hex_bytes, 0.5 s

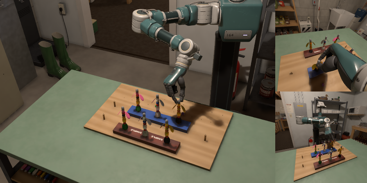R 114 890 1054, 17 89 -42, -92 0 -38, 2, tips 16 33 125, 16 56 126, 6 44 66, -10 42 58, -21 41 52. Base. Camera 1054, -4 62 78, 100 6 0

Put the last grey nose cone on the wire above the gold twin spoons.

8647E9820800800800E258047808027F48877FF8008008008017FD80D7FB80080E800800800
